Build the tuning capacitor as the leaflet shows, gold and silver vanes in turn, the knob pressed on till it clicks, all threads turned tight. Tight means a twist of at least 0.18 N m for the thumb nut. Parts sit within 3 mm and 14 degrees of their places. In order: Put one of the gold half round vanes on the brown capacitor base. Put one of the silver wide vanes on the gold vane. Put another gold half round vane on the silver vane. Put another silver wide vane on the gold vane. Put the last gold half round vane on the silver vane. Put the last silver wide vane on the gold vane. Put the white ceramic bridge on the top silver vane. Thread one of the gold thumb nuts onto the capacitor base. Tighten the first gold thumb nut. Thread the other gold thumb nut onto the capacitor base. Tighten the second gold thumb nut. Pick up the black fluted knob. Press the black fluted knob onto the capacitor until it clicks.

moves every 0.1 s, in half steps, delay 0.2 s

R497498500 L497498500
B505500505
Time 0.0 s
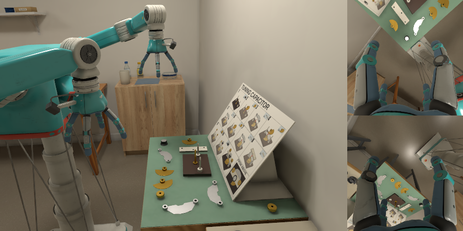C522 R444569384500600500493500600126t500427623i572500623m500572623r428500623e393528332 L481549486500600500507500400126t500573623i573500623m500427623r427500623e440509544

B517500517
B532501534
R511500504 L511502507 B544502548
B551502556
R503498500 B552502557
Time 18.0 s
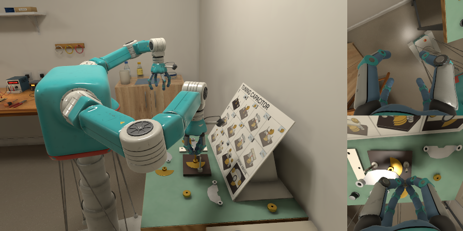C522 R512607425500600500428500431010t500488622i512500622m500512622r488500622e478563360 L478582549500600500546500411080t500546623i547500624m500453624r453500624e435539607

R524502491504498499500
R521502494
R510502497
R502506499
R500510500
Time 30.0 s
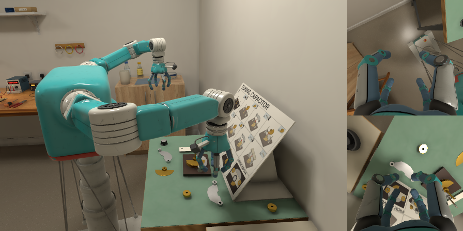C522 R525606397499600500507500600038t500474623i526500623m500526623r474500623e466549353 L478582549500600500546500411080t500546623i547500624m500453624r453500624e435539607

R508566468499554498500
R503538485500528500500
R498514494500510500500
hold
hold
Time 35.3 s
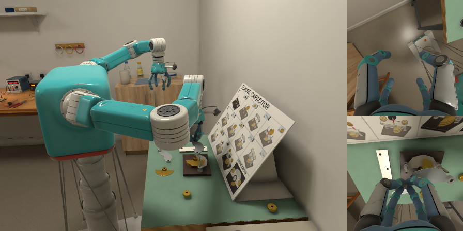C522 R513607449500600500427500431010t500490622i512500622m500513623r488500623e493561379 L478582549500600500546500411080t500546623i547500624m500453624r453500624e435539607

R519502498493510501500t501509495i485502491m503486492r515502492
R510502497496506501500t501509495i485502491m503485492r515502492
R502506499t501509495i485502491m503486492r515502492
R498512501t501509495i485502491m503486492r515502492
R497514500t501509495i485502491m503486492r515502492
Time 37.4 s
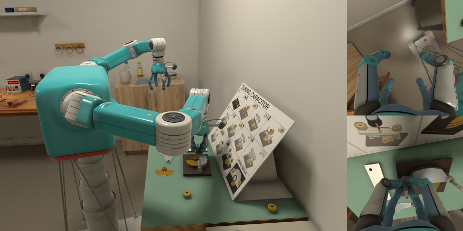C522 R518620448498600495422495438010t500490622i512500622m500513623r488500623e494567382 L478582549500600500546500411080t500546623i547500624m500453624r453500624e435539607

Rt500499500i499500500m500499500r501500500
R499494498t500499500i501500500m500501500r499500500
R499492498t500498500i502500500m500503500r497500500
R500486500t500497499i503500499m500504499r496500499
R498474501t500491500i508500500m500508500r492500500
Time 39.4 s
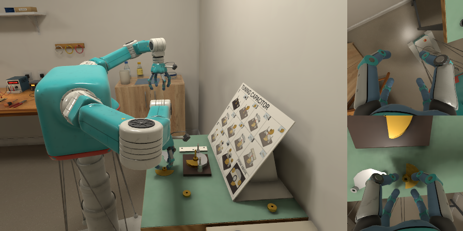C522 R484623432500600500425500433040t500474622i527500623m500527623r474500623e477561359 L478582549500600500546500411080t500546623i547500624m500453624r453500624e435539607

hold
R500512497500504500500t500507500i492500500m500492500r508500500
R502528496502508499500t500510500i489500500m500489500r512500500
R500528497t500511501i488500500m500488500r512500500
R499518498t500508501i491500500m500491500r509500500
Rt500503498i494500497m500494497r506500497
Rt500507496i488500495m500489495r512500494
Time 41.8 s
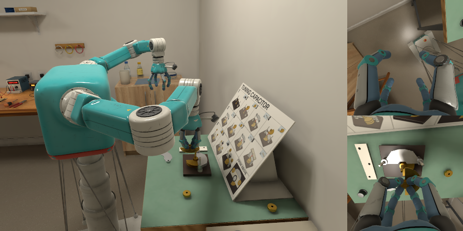C522 R508606434499600500428500431013t500486622i513500622m500513622r487500623e483556366 L477582549500600500546500411080t500546623i547500624m500453624r453500624e435538607

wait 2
Ri486499493r516499492
Ri486499493r516499492
Ri486499493r515499492
Ri485499492r515499491
R501498502i485499492r515499491
R511500504i485499492r515499491
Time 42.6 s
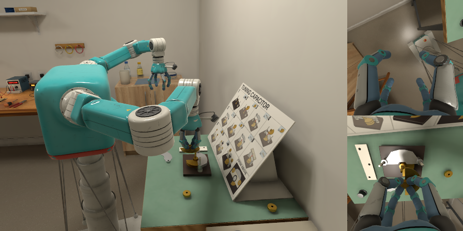C522 R509607434501600500428501431013t500486622i513500622m500513622r487500623e483556365 L478582549500600500546500411080t500546623i547500624m500453624r453500624e435538607

R521504507i485498493m500487494r515498492
R523504507i485498493r515498492
R521504507500498500500i485498492r515498491
R511504504i485498492m500487493r515498491
R503506500i485498492r515498492
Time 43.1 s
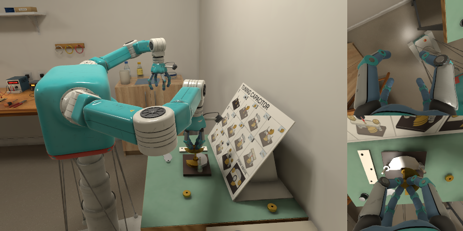C522 R513608435500600500428500431013t500486622i513500623m500513622r487500623e485558367 L478582549500600500546500411080t500546623i547500624m500453624r453500624e435538607

R499510498i485498492r515498492
R497514500i485498492r515498492
Ri485498491r515498491
Rt500509495i485498491r515498491
R499498498i485498491r515498491
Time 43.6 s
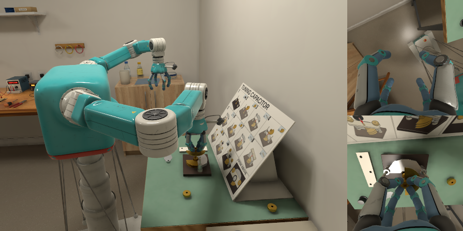C522 R514611436500600500428500431013t500486622i513500623m500513622r487500623e485559368 L477582549500600500546500411080t500546623i547500624m500453624r453500624e435538607

Ri485498492r516498491
R499500498i486498492r516498491
R500518500i486498492r516498491
R500534500i486498492r516498491
R500534500i486498492r516498491
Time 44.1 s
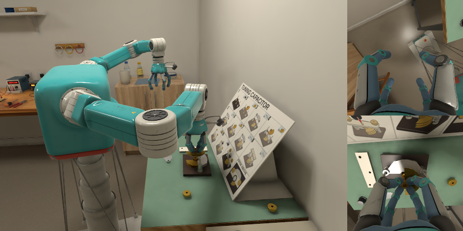C522 R514612436500600500428500431013t500486622i513500622m500513622r487500622e485560368 L477582549500600500546500411080t500546623i547500624m500453624r453500624e435538607

R499524498i486497492r516497491
R499512498i486497492r516497491
Ri486497492r516497491
Ri486497492r516497491
Ri486497492r516497491
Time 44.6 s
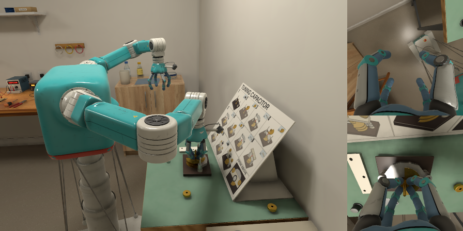C522 R514619436500600500428501431013t500486622i513500622m500513622r487500622e485563368 L477582549500600500546500411080t500546623i547500624m500453624r453500624e435538607

Rt500507496i489498494m500490495r512498494
R500498500t500502499i496499498m500497498r504499498
R500496500t500499500i501500500m500501500r499500500
R500494500t500498500i502500500m500502500r498500500
R500490500t500497500i503500500m500503500r497500500
R498474501t500496500i504500500m500504500r496500500
R496456501t500491500i510500500m500509500r491500500
R484436505500494500500
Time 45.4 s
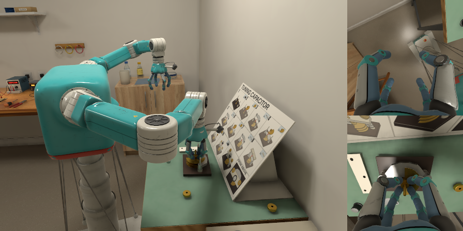C522 R514618436500600500428500431018t500484622i515500622m500515622r484500623e485563368 L478582549500600500546500411080t500546623i547500624m500453624r453500624e435538607

R466430512501484502500i507500501m500507501
R435468521500470500500t500498501r497500500
R410522528498456501500
R401568530498452501500
R410588528498458501500
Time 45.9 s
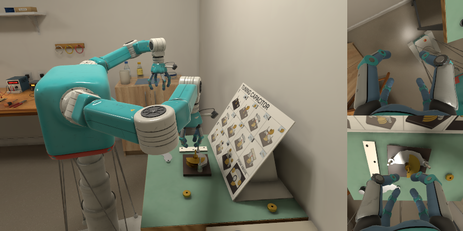C522 R507606438500600501437501422036t500475623i525500623m500525623r475500623e485557368 L478582549500600500546500411080t500546623i547500624m500453624r453500624e435538607

R438570518500472503500e510538513
R467538510501484502500
R487514503
R496502501500498500500
hold
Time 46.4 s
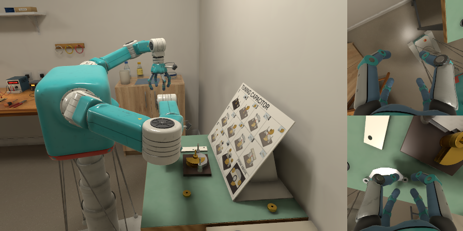C522 R488623444500600500464500407037t500475623i525500623m500525623r475500623e488567371 L478582549500600500546500411080t500546623i547500624m500453624r453500624e435539607

hold
hold
R498512497t500509500i492500500m500491500r508500500
R498524494t500513500i488500500m500488500r512500500
R499524496500498497500t500513500i488500500m500487500r512500500
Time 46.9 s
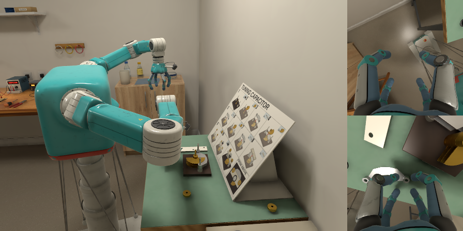C522 R487623444500600500465500406037t500475624i525500623m500525623r475500623e488567371 L478582549500600500546500411080t500546623i547500624m500453624r453500624e435539607

R499516498t500506500i494500500m500494500r505500500
R497508500500500500500t500503499i495500499m500495499r505500499
Rt500504498i494500497m500492496r506500497
R498504497t500508496i488500493m500486492r511500494
Rt500511494i484500491m500481489r514500492
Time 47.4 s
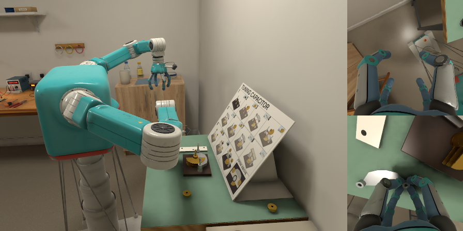C522 R487628444501600500466501406013t500488623i514500624m500515624r486500623e487570371 L477582549500600500546500411080t500546623i547500624m500453624r453500624e435539607

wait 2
R505484491498504501500t500509495i486500492m500483490
R518462481498512501500
R540430466500522500500
R557406452502532499500
R566402445502538499500
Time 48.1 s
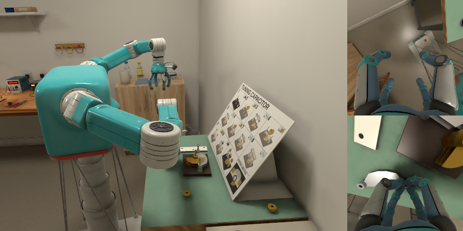C522 R489626443500600500464500407010t500490622i512500622m500513623r488500622e486567369 L478582549500600500546500411080t500546623i547500624m500453624r453500624e435539607

R565418443500538500500
R560452447500534500500
R554486455500530500500
R536506469499520498500
R519510482499510498500
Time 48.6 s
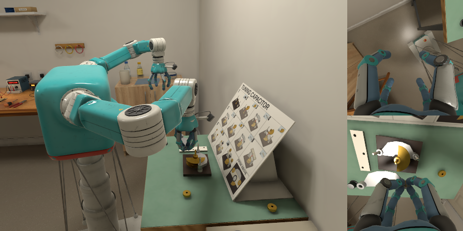C522 R506605428500600500435500424010t500490622i512500622m500513623r488500622e478554361 L478582549500600500546500411080t500546623i547500624m500453624r453500624e435539607

R505506493
R499500498500502500500
R497498500
hold
hold
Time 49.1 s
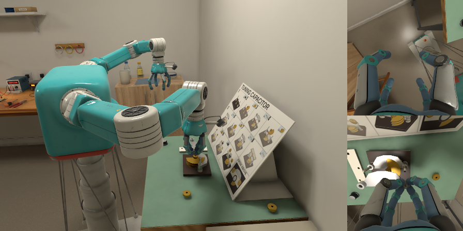C522 R512606424500600500427500431010t500490622i512500622m500513623r488500622e476554359 L478582549500600500546500411080t500546623i547500624m500453624r453500624e435539607

hold
Ri486501492r513501493
Ri486501492r513501493
Ri486501492r513501493
Ri486501492r513501493
R502498499i486501492r513502493
R513500500i486502492m500482490r513502493
R521504501502500499500i486502492r513502493
R526504500i486502492r513502493
R523504500502502499500i486502492r513502493
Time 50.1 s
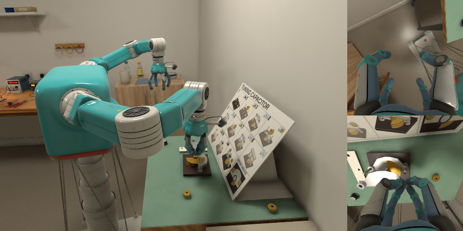C522 R513607424500600500427500431010t500490622i512500622m500513623r488500622e477554360 L477582549500600500546500411080t500546623i547500624m500453624r453500624e435539607

R513504500i486502492r512502493
R503506500i486502492r512502493
R499510498499500498500i486502492r512502493
R497514500i486502492r512502493
R497510500i486502492r512502493
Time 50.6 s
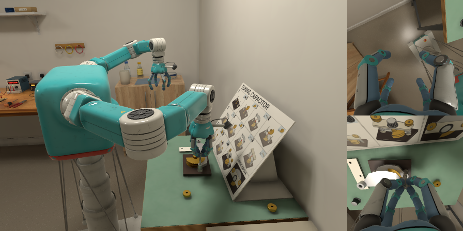C522 R518609424501600501427501432010t500490622i512500622m500513623r488500622e479556361 L478582549500600500546500411080t500546623i547500624m500453624r453500624e435539607

Ri486502492r512502493
Ri486502492r512502493
Ri486502492m500482489r512502493
R499500498i486502492r512502493
R500514500i486502492r512502493
R500528500i486502493r512502494
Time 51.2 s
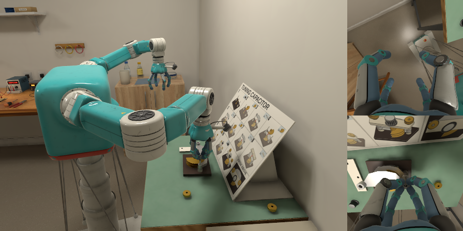C522 R517611424501600501427501432010t500490622i512500622m500513623r488500622e479557361 L478582549500600500546500411080t500546623i547500624m500453624r453500624e435539607

R500528500i487502493r512502494
R499520498i487502493r512502494
R499510498i487502492r513502493
Ri487502492r513502493
Ri487502492r513503493
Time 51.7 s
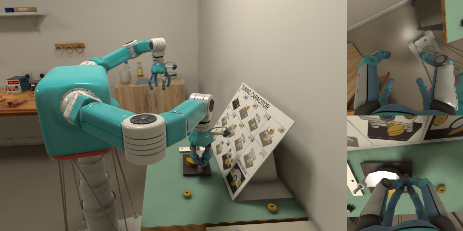C522 R517617424501600501427501432010t500490622i512500622m500513623r488500622e479560361 L477582549500600500546500411080t500546623i547500624m500453624r453500624e435539607

Ri487503493r513503494
Rt500506497i490502495m500486493r510502496
Rt500502499i496501499m500495498r503501499
R500496500t500499500i501500500m500501500r499500500
R500494500t500498500i502500500m500502500r498500500
